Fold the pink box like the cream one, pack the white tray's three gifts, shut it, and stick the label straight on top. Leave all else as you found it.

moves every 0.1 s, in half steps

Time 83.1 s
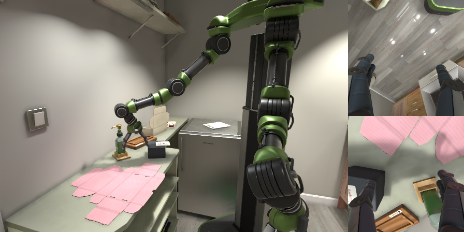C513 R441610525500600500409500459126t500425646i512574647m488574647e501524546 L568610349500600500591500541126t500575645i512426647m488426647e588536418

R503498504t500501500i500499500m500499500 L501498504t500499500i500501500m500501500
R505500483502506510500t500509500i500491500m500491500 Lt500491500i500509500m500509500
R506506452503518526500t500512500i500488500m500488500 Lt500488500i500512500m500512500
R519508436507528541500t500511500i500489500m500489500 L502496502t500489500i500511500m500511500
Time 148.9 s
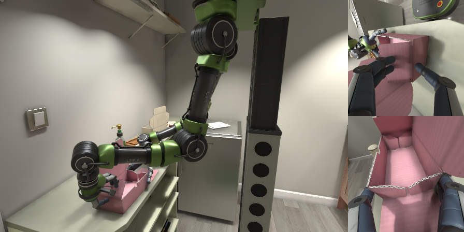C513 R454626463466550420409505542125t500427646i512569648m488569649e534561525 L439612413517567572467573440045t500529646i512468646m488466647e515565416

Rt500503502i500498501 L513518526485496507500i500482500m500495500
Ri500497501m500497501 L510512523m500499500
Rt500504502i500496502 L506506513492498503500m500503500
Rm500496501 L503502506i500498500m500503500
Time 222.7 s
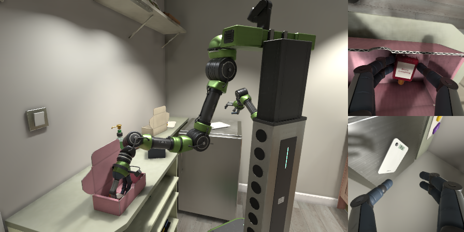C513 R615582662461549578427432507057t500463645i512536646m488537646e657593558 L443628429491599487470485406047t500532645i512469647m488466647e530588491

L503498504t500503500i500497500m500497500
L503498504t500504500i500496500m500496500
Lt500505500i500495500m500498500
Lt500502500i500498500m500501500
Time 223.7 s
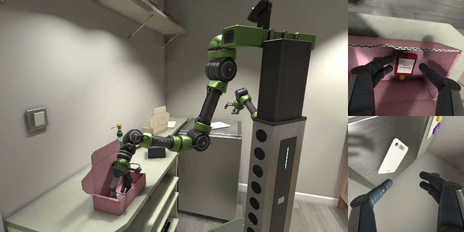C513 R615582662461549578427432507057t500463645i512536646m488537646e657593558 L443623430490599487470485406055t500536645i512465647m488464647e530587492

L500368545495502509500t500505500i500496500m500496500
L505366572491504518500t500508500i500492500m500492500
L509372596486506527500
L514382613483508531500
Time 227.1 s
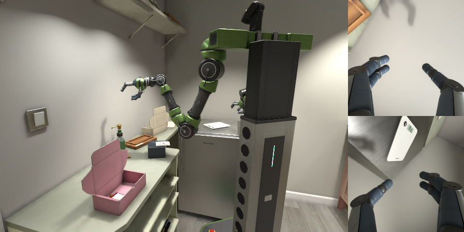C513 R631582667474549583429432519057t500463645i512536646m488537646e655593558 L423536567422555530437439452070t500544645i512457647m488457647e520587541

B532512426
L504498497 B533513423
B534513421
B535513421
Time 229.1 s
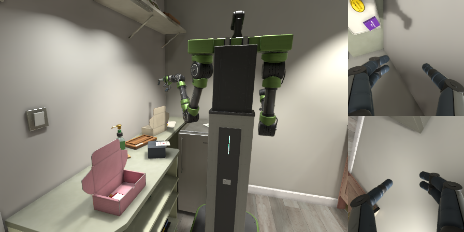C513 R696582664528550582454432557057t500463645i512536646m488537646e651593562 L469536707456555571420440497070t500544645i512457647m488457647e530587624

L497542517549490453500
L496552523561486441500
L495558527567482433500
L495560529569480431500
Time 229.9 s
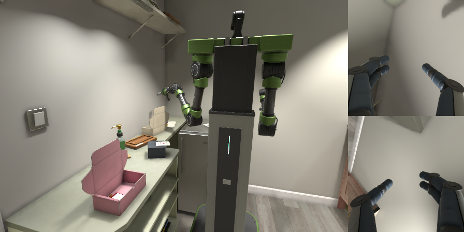C513 R696582664528549582454432557057t500463645i512536646m488537646e651593562 L468554717466521592411523461070t500544645i512457647m488457647e536591613

L496552525563462430500
L497550527563460432500
L497550527561456432500
L497550527562454434500
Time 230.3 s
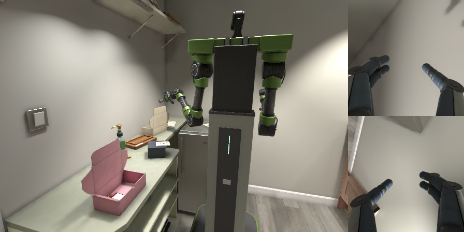C513 R696582664528549582454432557057t500463645i512536646m488537646e651593562 L467563721450505587439570462070t500544645i512457647m488457647e537591612

L499548527560452435500
L499548527558450435500
L499546527558446437500
L501546526556444437500
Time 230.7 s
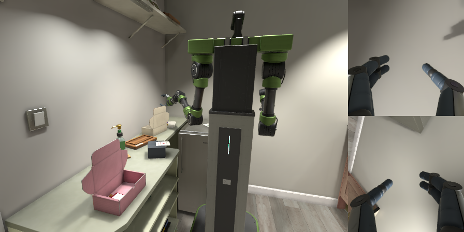C513 R696582664528549582454432557057t500463645i512536646m488537646e651593562 L466571726428501569481596479070t500544645i512457647m488457647e537590618

L501546526554442438500
L501546526554442440500
L501546526554440440500
L501546526552438440500
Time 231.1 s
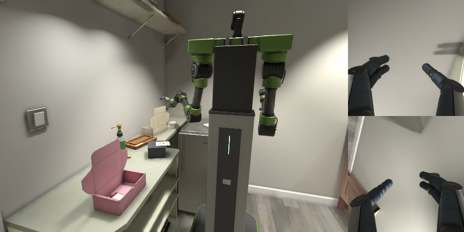C513 R696582664528549582454432557057t500463645i512536646m488537646e651593562 L466580731410512543518598511070t500544645i512457647m488457647e536587628

L501544526550436440500
L501544526550436438500
L501544526550436438500
L501544528548434439500
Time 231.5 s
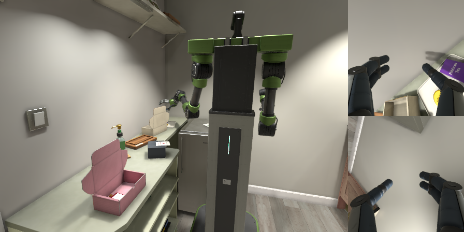C513 R696582664528549582454432557057t500463645i512536646m488537646e651593562 L466589735408537515539578549070t500544645i512457647m488457647e533581639

L501546528546434441500
L501546526546434439500
L501548526544434439500
L499546527544432437500
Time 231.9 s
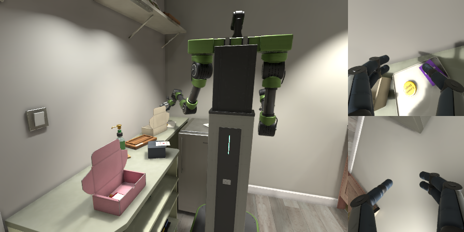C513 R696582664528549582454432557057t500463645i512536646m488537646e651593562 L466598740425566495535546581070t500544645i512457647m488457647e528575649

L499548527542432438500
L499550527542432438500
L499552527540432436500
L497550527538434439500
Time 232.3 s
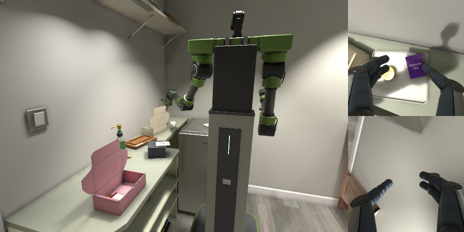C513 R696582664528549582454432557057t500463645i512536646m488537646e651593562 L466607745458590489509516598070t500544645i512457647m488457647e521568654

L498544525533442443500
L500536520527452455500
L500520512517470471500
hold
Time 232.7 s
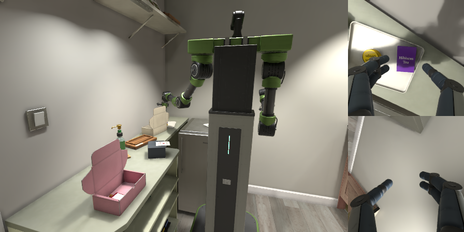C513 R696582664528549582454432557057t500463645i512536646m488537646e651593562 L467615749488599496482501598070t500544645i512457647m488457647e515564656

hold
L502498498
L502498498502500500500
hold
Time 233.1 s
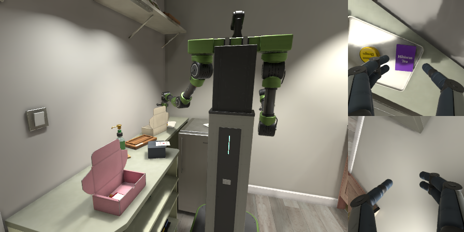C513 R696582664528549582454432557057t500463645i512536646m488537646e651593562 L467615749490599498480500598070t500544645i512457647m488457647e515564656

hold
L503534495500502500500t500502500i500498500m500498500
L505566495
L505580495500504500500
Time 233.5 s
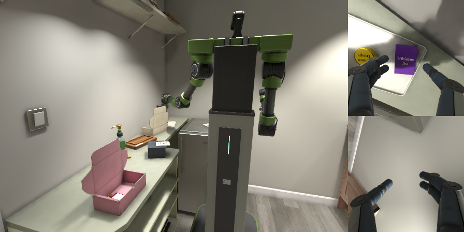C513 R696582664528549582454432557057t500463645i512536646m488537646e651593562 L467622749490599498481500598073t500545645i512456647m488455647e515564656

L504564497
L502536498
hold
L501502496
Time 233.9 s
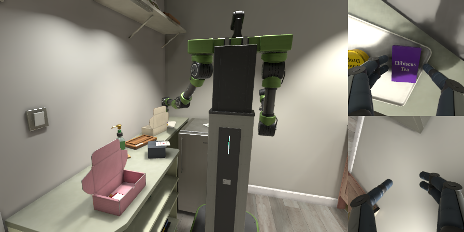C513 R696582664528549582454432557057t500463645i512536646m488537646e651593562 L467628749490599498482500598073t500545645i512455647m488455647e515564656

Lt500495500i500504500m500504500
Lt500487500i500512500m500512500
Li500512500m500512500
Lt500501500i500512500m500512500
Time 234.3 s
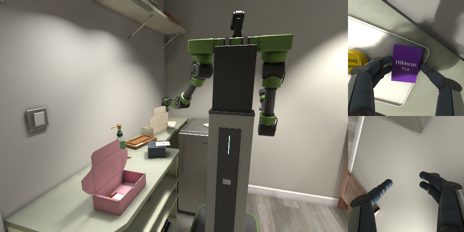C513 R696582664528549582454432557057t500463645i512536646m488537646e651593562 L467628749490599499482499598057t500539645i512465647m488464647e515564656

Lt500499500i500500499m500501500
Lt500495500i500500499m500501500
Lt500491499i500502499m500503499
Lt500490499i500504500m500505499
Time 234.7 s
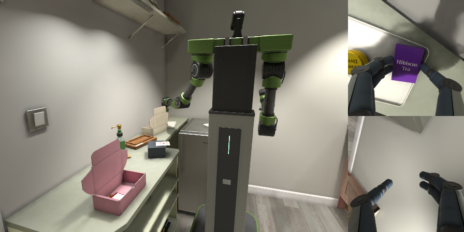C513 R696582664528549582454432557057t500463645i512536646m488537646e651593562 L467628749490599499482499598055t500538645i512467646m488465647e515565655

Li500504500
Lt500491499
Lt500489499i500505500m500507499
L503498495498498500500
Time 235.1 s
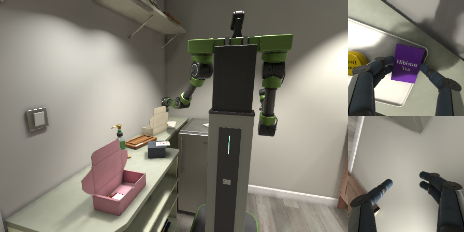C513 R696582664528549582454432557057t500463645i512536646m488537646e651593562 L467628749490599499482499598053t500537645i512468646m488465647e515565655

Li500505499m500508499
hold
L502500498
hold
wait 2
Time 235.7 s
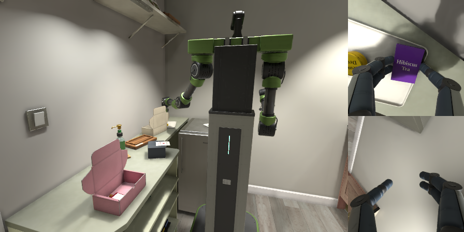C513 R696582664528549582454432557057t500463645i512536646m488537646e651593562 L467628749489599498482500598053t500537645i512468646m488466647e515564656

L502488498
L502476498
L502464498
L502460498
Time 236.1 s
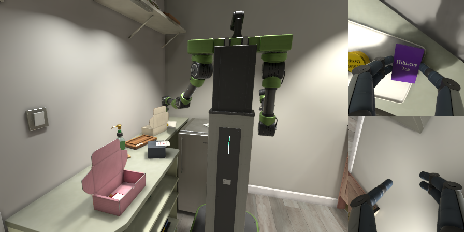C513 R696582664528549582454432557057t500463645i512536646m488537646e651593562 L467625749490599498482500598052t500536645i512468646m488465647e515565655

L502470498
hold
L502492498
hold
hold
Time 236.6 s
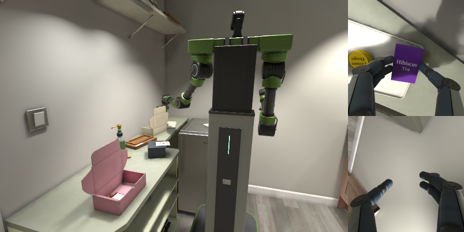C513 R696582664528549582454432557057t500463645i512536646m488537646e651593562 L467622749490599498481500598052t500536645i512468646m488465647e515565655

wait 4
L501496496
hold
hold
hold
L505466495
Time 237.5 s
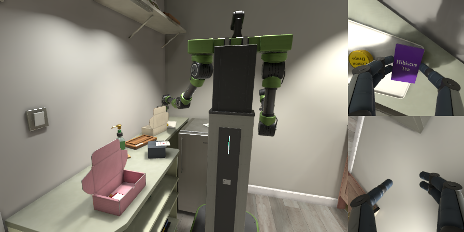C513 R696582664528549582454432557057t500463645i512536646m488537646e651593562 L467622749490599498481500598052t500536645i512468646m488465647e515565655

L515438491502502502500
L550426475509508503500
L589440454513516506500
L623462436517520507500
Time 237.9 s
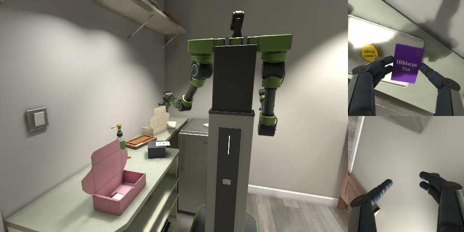C513 R696582664528550582454432557057t500463645i512536646m488537646e651593562 L474613746488599502485496599052t500536645i512468646m488465647e520571650

L639478427520522509500
L647488423519524507500
L647492421519524507500
L647494423521524506500
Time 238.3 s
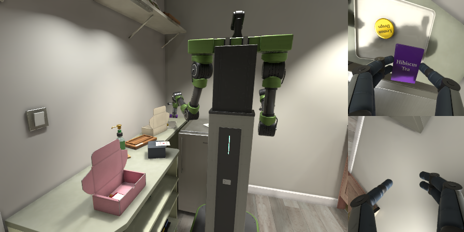C513 R696582664528549582454432557057t500463645i512536646m488537646e651593562 L497610734484598516499484599052t500536645i512468646m488465647e533586630

L647496423521524504500
L647496423521524504500
L641494424521524502500
L624494433519522503500
